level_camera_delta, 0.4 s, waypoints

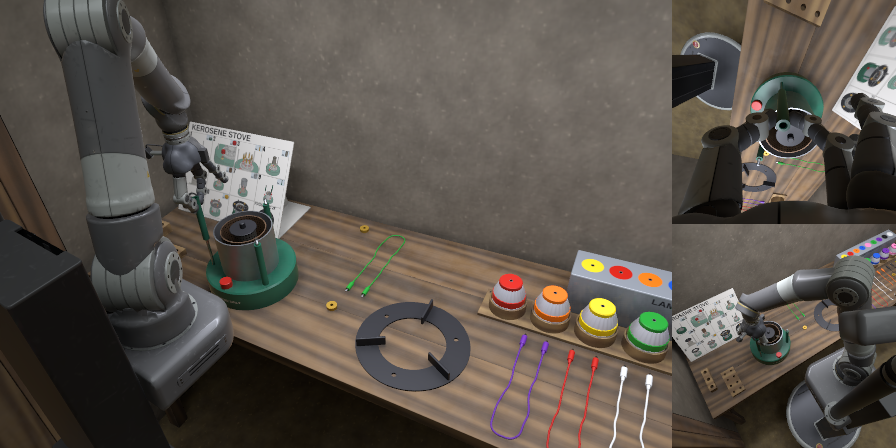R -411 693 1104, 0 100 3, 23 -2 97, 11, tips 0 -20 175, 30 95 176, 0 15 177, -30 108 170. Base. Camera 1764, -5 58 81, 100 8 0

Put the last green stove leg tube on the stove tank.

R500549500500500500489t500511496i500500500m500483492r500501499 B500500500
